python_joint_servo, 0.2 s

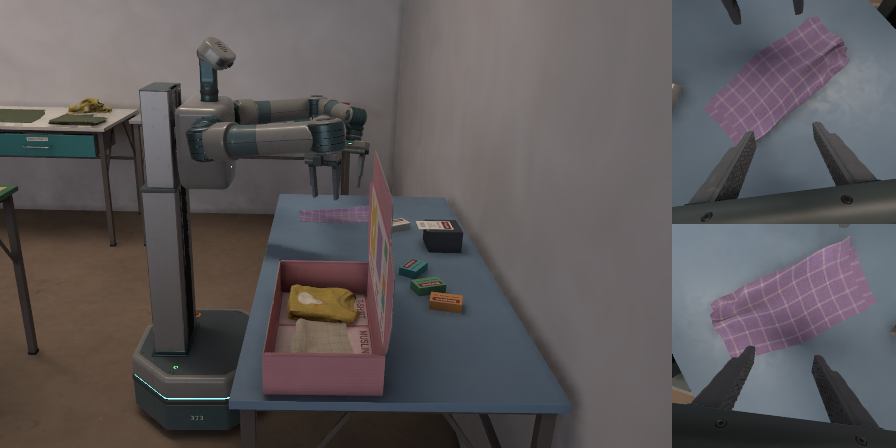R joints 100 29 -96 128 -89 82 38, 469 -70 105, 9 5 -100, 87 -50 5, 76. L joints 91 37 -87 106 -76 78 -52, 558 86 106, -11 -31 -94, -87 50 -6, 75. Torso joints 615. Base. Camera 405 -2135 752, 5 94 -34, 100 -4 3
right.servo_j([1.750, 0.505, -1.672, 2.227, -1.552, 1.430, 0.669])
right.gripper.move(0.076)
left.servo_j([1.582, 0.639, -1.525, 1.850, -1.332, 1.363, -0.907])
left.gripper.move(0.075)
torso.move(0.615)
base.move(0.000, 0.000, 0.000)

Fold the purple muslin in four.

right.servo_j([1.717, 0.545, -1.666, 2.181, -1.554, 1.400, 0.404])
right.gripper.move(0.082)
left.servo_j([1.559, 0.685, -1.535, 1.928, -1.339, 1.262, -0.711])
left.gripper.move(0.081)
